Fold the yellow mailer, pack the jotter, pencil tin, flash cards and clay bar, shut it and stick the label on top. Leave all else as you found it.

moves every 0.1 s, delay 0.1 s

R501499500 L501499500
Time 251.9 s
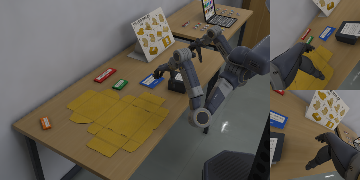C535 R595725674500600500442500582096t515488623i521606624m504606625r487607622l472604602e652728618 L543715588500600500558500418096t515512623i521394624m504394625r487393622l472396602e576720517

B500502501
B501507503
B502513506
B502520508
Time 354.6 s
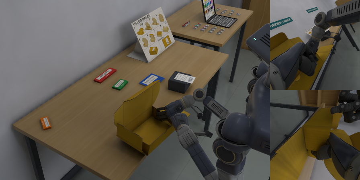C535 R535752557431558543447500415000t516540624i521552626m502550625r488550621l473549609e638751519 L557742529495583556506556417000t521456580i518454624m506456575r490460566l478461559e592750419

L495472488i500498501
L484468491i500498501
L478471495
L484482498
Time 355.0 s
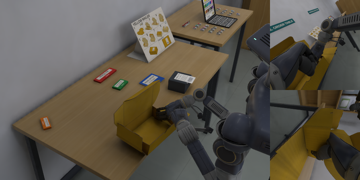C535 R535752557431558543447500415000t516540624i521552626m502550625r488550621l473549609e638751519 L553731524495583556506556417000t521456580i518453624m506456575r490460566l478461559e589750422

hold
Rt504535481m503490495l500498499
hold
hold
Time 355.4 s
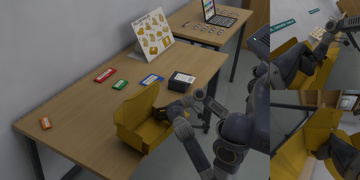C535 R535752557431558543447500415000t516540624i521552626m504550626r488550621l472548609e638751519 L550728524496583556506556417000t521456580i518453624m506456575r490460566l478461559e584751426

hold
hold
L501500500
Rm499490494l502499500
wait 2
Lt500500502i499497501
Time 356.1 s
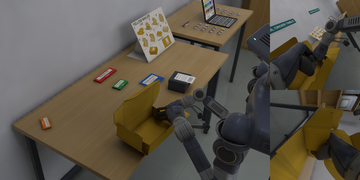C535 R535752557431558543447500415000t516540624i521552626m505550626r488550621l473548609e638751519 L551728524496583556506556417000t521456580i518453624m506456575r490460566l478461559e584751426

Lt499502518i498482504m500499511r500501505l500501501
Lt497519538i500468504m499491531r499499524l501503514
Lt495542540i503452499m498463546r497473550l498490539
Lt496552524i503464498m498441537r496446549l494457546
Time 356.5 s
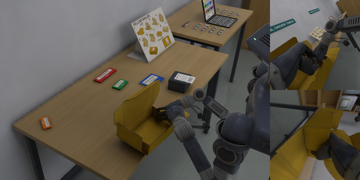C535 R535752558431558543447500415000t516540624i521552626m504550626r488550621l473548609e638751519 L551728524496583556506556417008t519464609i516430629m505453598r490461583l479464569e584751426

Lt498536507m499448518r498437527l493437528
Rt503535481r500498499l503498499 Lt499517498i503486496m500476502r500465507l496447504
Lt499507498m500491499r501483498l500476495
Lr501493498l500490495
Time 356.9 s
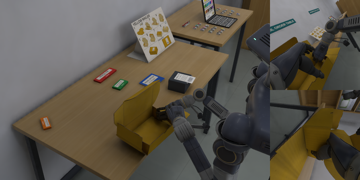C535 R535752557431558543447500415000t516540624i521552626m504550626r488550621l473548609e638751519 L551728524496583556506556417096t515509624i520398625m504398625r487400623l472402605e584751426

Lr500494498
hold
L494497494501502501500t500493501i500512501m500508500r500508500l501506503
L479493481502505505500t500488501i500517501m500512500r500513500l501509504
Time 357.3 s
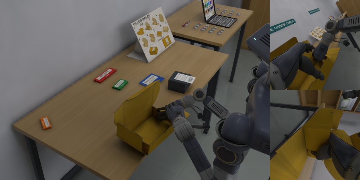C535 R535752557431558543447500415000t516540624i521552626m504550626r487550621l473548609e638751519 L550728524496583556505556417096t515512623i521395624m504394625r487394621l472396602e584751426

L467489471504508508500t500486501i500515501m500512500r500512500l501508504
L464488468505509509500t500487500i500506500m500512500r500512500l500505503
L464488469504509509500t500495500i500504500m500501500l500508503
L464488469504509509500t501484500i499511500m500504500
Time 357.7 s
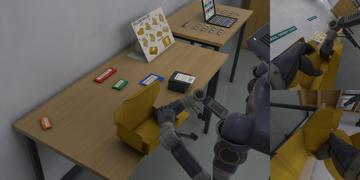C535 R535752557431558543447500415000t516540624i521552626m504550625r487550621l473548609e638751519 L536723512493579561489561421069t515496624i521412625m504410625r488410622l472406607e581751429

L463488469504509509500t500497500i500502500m500501500
Rt502534481i498476488r501497499l502498499 L464488469504509509500t501484499i500507500m500507500
L464488469504509509500t500505500i500495500m500503500
L464489469503509509500i500496500
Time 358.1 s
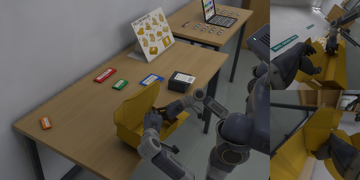C535 R535752557431558543447500415000t516539624i521551626m504550625r488549621l473548609e638751519 L518717496491572568467563429052t516484624i521419625m504414625r488413622l472412609e563748433

L464489469503509509500e459486496
L464488470504509509500e460484493
L463496477503507507500e466484488
L461511491e476487489
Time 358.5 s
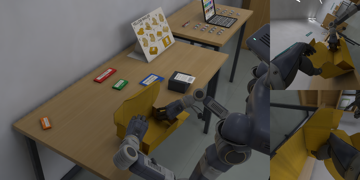C535 R535752557431558543447500415000t516539624i521551626m504550625r488549621l473548609e638751519 L503712484491568573452561437063t515492624i521414625m504414625r488413622l472412609e550744432

L461523502500501501500
L462526507
L468526512
L480527521
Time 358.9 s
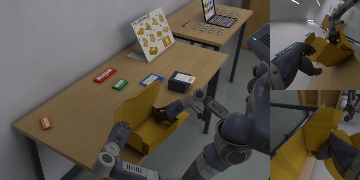C535 R535752557431558543447500415000t516539624i521551626m504550625r488549621l473548609e638751519 L486722485492567574449561439063t515492624i521414625m504414625r488413622l472412609e541738429

L490525526
L497519526
L500512520
L501506509
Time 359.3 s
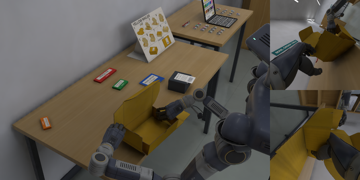C535 R535752557431558543447500415000t516539624i521551626m504550625r488549621l473548609e638751519 L481732495492567574449561439063t515492624i521414625m504414625r488413622l472412609e539737432

Rt501534482 L501501502
hold
hold
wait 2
L501498500
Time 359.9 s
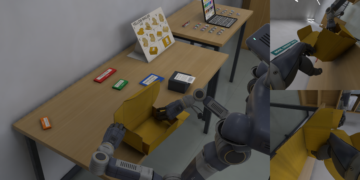C535 R535752557431558543447500415000t515539624i521551626m504550625r488549621l473548609e638751519 L481733496491567574449561439063t515492624i521414625m504414625r488413622l472412609e539737433

hold
hold
hold
L507498508500499500500
L514497517500499501500
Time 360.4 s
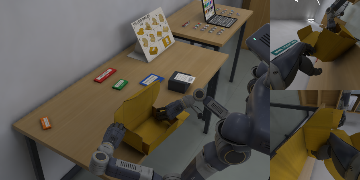C535 R535752557431558543447500415000t515539624i521551626m504550625r488549621l473548609e638751519 L481733496491567574449561439063t515492624i521414625m504414625r488413622l472412609e539737433

L518497520501499501500
L518498519501499501500
L517499519501499501500
L517501519502499501500
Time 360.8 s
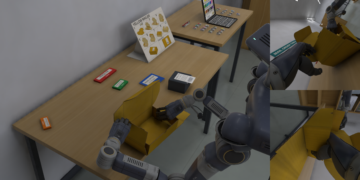C535 R535752557431558543447500415000t515539624i521551626m504550625r488549621l473548609e638751519 L488732504489567574450560438063t515493624i521414625m504414625r488413622l472412609e544740435

L516504518502498501500
L515508517502498502500
L514512515501498503500
L512515512500498503500
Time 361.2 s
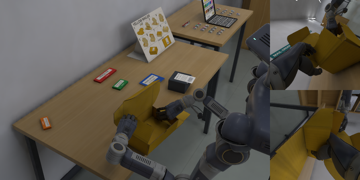C535 R535752557431558543447500415000t515539624i521551626m504550625r488549621l473548609e638751519 L494734512486564575450561438063t515493624i521414625m504414625r488413622l472412609e551744436

L510516510496498507500
L508516507493498510500
L505509504495499507500
hold
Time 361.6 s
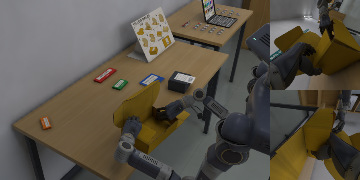C535 R535752557431559543447500415000t516539624i521551626m504550625r488549621l473548609e638751519 L498741517477566571447553434063t515493624i520414625m504414625r488413622l472412609e557746436

L501501500499500501500
hold
L501500500
hold
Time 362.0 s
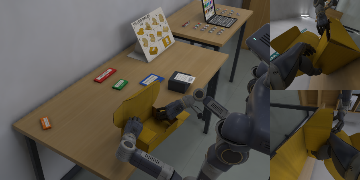C535 R535752557431559543447500415000t516539624i521551626m504550625r488549621l473548609e638751519 L498741517475567570446550433064t515493624i520414625m504414625r488413622l472412609e557746436

Rt500533483i498476488r500498499
Lt500498500i501502500m500502500r500502500l500502500
L501502501498500502500t500490500i501510500m500510500r500510500l500510500
L502505502496499505500t500488500i501512500m500512500r500512500l500512500
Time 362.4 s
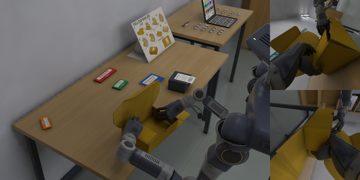C535 R535752557431559543447500415000t515539624i521551626m504550625r488549621l473548609e638751519 L498741517475567570446550433063t515492624i520414625m504414625r488414622l473412609e557746436

L502506501495499507500t500489500i500512500m500512500r500512500l500511500
L502506500494500507500t500499500i500501500m500505500r500504500l500502500
L501506501493500507500t502495499i500502499m500498499
L501507501493500507500t502492499i500505499m500500499r499500500l500500499
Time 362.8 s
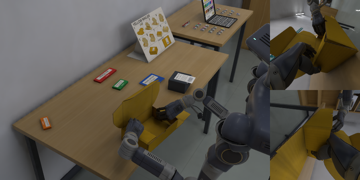C535 R535752558432559543447500415000t515539624i521551626m504550625r488549621l473548609e638751519 L498744517469570565442540429046t514485625i521420626m504428625r488427622l472425609e558746435

L501506501493500507500r500503500l500503500
L501506501493500507500t502494500i500506500
L501506500494500507500i500506500m500502500r500503500l500503500
L501507500494500506500t502495500
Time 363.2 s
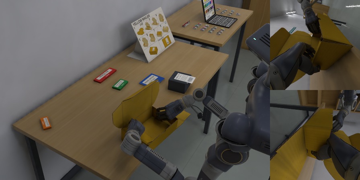C535 R535752558432559543447500415000t515539624i521551626m504550625r488549621l473548609e637751519 L498746517461572557439526425042t514481624i520422625m504427624r487429622l472426609e558746435

L501507500494500506500i501506500m500502501r500502500l500502500
L501506500494500506500t502494499m500502500r500502500l500502500
L501506500493500506500t502493499i501505500m500503500r500503500l500503500
L500506500493500506500t502491499i500505500m500504500r500503500l500503500
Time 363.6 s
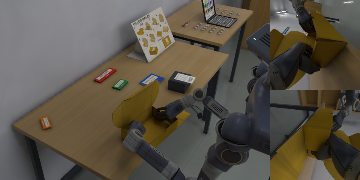C535 R535752558432559543447500415000t515539624i521551626m504550625r488549621l473548609e637751519 L497748517454573551437514423035t514478624i521427625m504430625r487431622l472429609e558746435

Rm500491495l503497498 L500505500494500506500t502491499i500505500m500504500
L500504500495500506500t502490498i500506499m500504499r500502500l500502500
L501504500495500505500t501489498i500507499m500504499r500503500l500503500
L501505500495500505500t502488497m500504499r500503500l500503500
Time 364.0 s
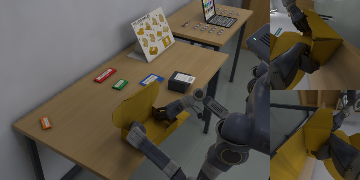C535 R535752558432559543447500415000t515539624i521551626m503550625r488549621l473547608e637751519 L497750516447573544437501422026t515473624i521431625m504434625r487434622l472432609e558746436

L501505500496500505500t502488498i500506499l500503500
L501505500496500504500t503487497i500506499m500503500r500502500
L501504500497500503500t503487497i500506499m500503500r500502500l500502500
Lt503489497m500503500r500503500l500503500
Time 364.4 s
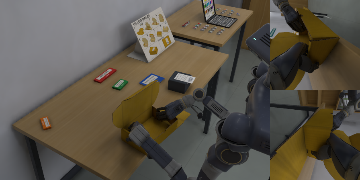C535 R535752558432559543447500415000t515539624i521551626m502550625r488549621l473547608e637751519 L496751515442571539438491422016t514469623i520436624m504438624r487437622l472436609e558747436

L502502501499501500500t503494499i500502500m500502500r500503500
Lt503497500i501500500m500501500
Lt502498500m500499500
L501502500501500498500t503487496i500505498m500502499
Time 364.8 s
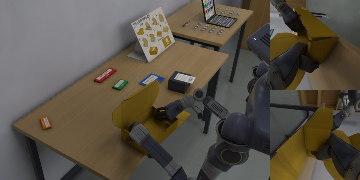C535 R535752558432559543447500415000t515539624i521551626m502550625r488549621l473547608e637751519 L496751515441571538437489423015t514469623i521437624m504440624r487440622l472438609e558746436

Rt499533483l503499499 L500501499503500497500t503479492i499509497m500504498
L499501498504500496500t503478492i499510497m500505498
L499501498505500496500t504478492i500511497m501507498r500501500l500501500
L500500498505500496500i500511497
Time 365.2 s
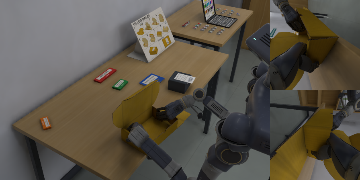C535 R535752557432559543447500415000t515539624i521551626m502550625r488549621l473548608e638751519 L496752515443572540437494422012t514466622i520438624m504440624r487441622l472438609e559747435

L500500499504500496500t504479492i500511497m501508497r500502500l500502500
L501499500504500496500t504479492i499509497m500509497r500503500l501503500
Rl501499499 L500499499504500496500t505479491i499509497r501506498
L500499499505500496500t505477490i499510496m500510496r501507497l500502500
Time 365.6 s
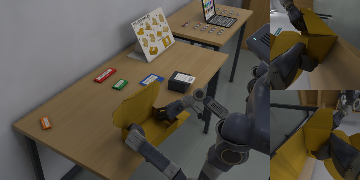C535 R535752557432559543447500415000t515539624i521551626m502550625r488549621l473548608e638751519 L495751514447572545437502422004t514462622i521443623m505442624r487441622l472440609e559747435

L499499498505500497500t506475489i500511496m500511495
L499499498503500498500t506474488m501511495l500503499
Lt506473488i500511496m501512495
L499499500501499499500t507472487l501504499
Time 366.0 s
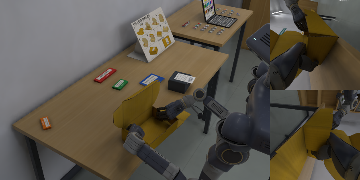C535 R535752557431559543447500415000t515539624i521551626m502550625r488549621l472548608e638751519 L495751514451572549437509423004t514462622i521444623m504443624r488441622l472440610e559747434

Lt507471486i499512495m500513494r501507497
hold
L499500500501499504500
L499501500502499509500
L499502499502499512500
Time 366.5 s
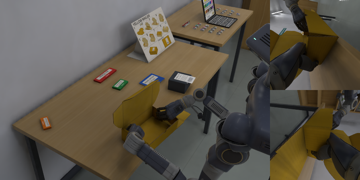C535 R535752557431559543447500415000t515539624i521551626m502550625r488549621l472548608e638751519 L495751514449571549436508423003t514462622i521444624m504443625r488442622l472440610e560747434

L499503499501499513500
Rt499533483m502490494 L498505499502499510500
L498508499i499513495m501514493l500502500
L497510499
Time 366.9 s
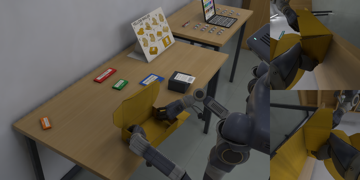C535 R535752558431559543447500415000t515539624i521551626m502550625r487549621l472548608e638751519 L495751514438560550436498423003t515461622i521443624m504443625r488443622l473443609e565749433

L497510499502500502500t505469483i499515493m501510495r500505498
L498509499502500503500t505469484l501502499
hold
Lt504473487i500514494r500504498
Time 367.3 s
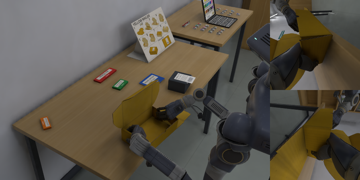C535 R535752558432559543447500415000t515539624i521551626m502550625r487550621l472548608e637751519 L495752514438562549436498423003t514461622i520443624m504443625r488443622l472443609e565749433

L498509499t502487495i500506498m500504498r500502499l500501500
L498511499t500501500i500499500m500499500r500499500l500499500
L498512499t500502500i499498500m500498500r500498500l500498500
Rt499533483i497476487m503489493l502500500 L498513499t500503500i500497500m500497500r500497500l500497500
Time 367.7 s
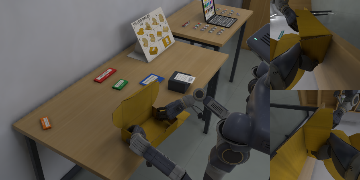C535 R535752558432559543447500415000t515539624i521551626m502550625r487550621l472548608e637751519 L495752514438562549437498423005t514462622i520442624m504442625r487442622l472443609e565749433

L498513499t500503500i500497500m500496500r500496500l500496500
Rm502490494l501500500 Lt501510501i500490501m500490500r500490500l500489500
Rt498533483i497477488m497493497 Lt501510501i500490501r500491500
Lt501508501i501494501l500491500
